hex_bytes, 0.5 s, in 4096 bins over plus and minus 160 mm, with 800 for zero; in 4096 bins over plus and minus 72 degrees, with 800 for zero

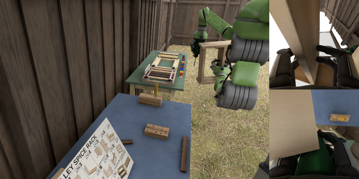R 464 313 1317, -3 100 4, -98 -4 20, 17, tips 20 -16 144, 18 18 145, -18 18 145, -18 -18 145. L 614 362 1236, 27 -35 89, -95 2 30, 11, tips 17 12 129, 18 -14 130, -18 -14 131, -18 13 128. Base. Camera 790, 1 43 90, 100 -3 0

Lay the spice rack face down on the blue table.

8048017FD800800800FA28008008008008008008008008008008008007FC7FF7FC800800800FFF8008008008008017E580080D80080080781C8A980E806
